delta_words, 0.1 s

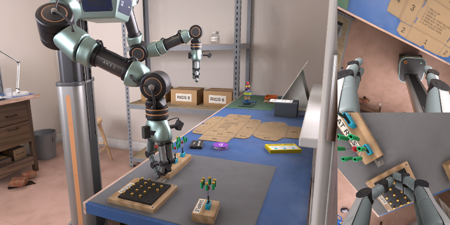R -36 336 770, 0 100 0, 62 0 -78, 0, tips 0 -8 145, 12 6 146, -12 9 147. L 142 180 1608, 0 100 0, -6 0 -100, 126, tips 0 75 145, 12 -74 147, -12 -74 147. Base. Camera 389, -1 22 98, 100 3 0

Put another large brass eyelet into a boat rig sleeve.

R right 3 up 31 away 9 cw 4t500502499i500500500m500497499 L right 0 tipaway 0 B500500500
